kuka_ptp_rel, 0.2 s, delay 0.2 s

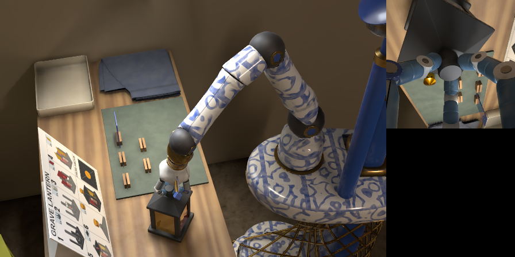R joints -9 21 20 111 -27 46 71, 479 153 1008, 18 -13 -97, 89 -41 22, 22, tips 0 -20 146, 15 9 146, -16 10 146. Torso joints 576. Base. Camera 426 1212 2384, -1 -69 -73, -100 3 -1

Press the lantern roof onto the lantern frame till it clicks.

PTP_REL {A1 0.04, A2 -0.07, A3 0.03, A4 -0.06, A5 0.07, A6 0.11, A7 -0.10}
GRIP(7.2)
SET_thumb({thumb_x 0.0, thumb_y -6.3, thumb_z 3.7})
SET_index({index_x 8.2, index_y 3.2, index_z 5.3})
SET_middle({middle_x -9.2, middle_y 6.4, middle_z 7.3})
